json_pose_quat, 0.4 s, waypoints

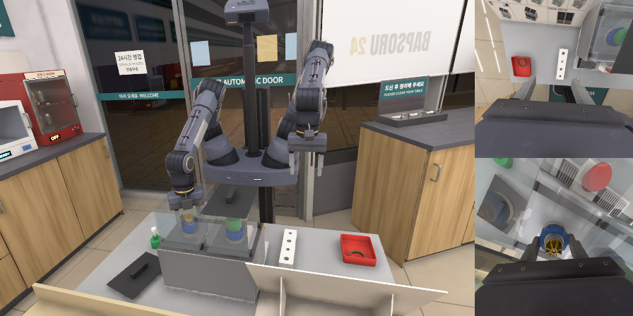R 559 -103 934, 0 0 -100, -54 84 0, 56. L 456 276 1101, 0 -1 -100, -1 -100 1, 72. Base. Camera 1234 289 1460, -89 -27 -37, -26 96 -7
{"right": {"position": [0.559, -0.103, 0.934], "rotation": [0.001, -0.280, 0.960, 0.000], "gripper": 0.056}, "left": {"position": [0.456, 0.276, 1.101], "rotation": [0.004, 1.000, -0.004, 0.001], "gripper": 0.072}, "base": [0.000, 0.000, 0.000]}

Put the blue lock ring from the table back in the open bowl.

{"right": {"position": [0.559, -0.102, 0.933], "rotation": [0.000, -0.140, 0.990, 0.000], "gripper": 0.069}}
